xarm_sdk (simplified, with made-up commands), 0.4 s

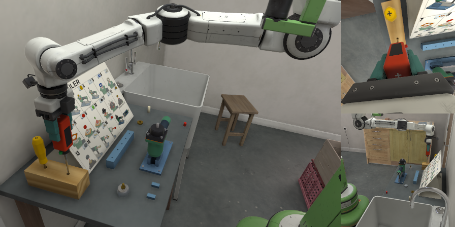R 927 317 247, 0 0 -100, 7 -100 0, 46. Base. Camera 515 729 657, 19 -83 -52, -95 -29 11
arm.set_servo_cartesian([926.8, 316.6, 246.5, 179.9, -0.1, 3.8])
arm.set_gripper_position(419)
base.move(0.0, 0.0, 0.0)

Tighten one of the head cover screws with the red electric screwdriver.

arm.set_servo_cartesian([875.6, 253.6, 297.5, 179.9, 0.0, 3.7])
arm.set_gripper_position(269)
base.move(-0.1, 0.0, 0.0)
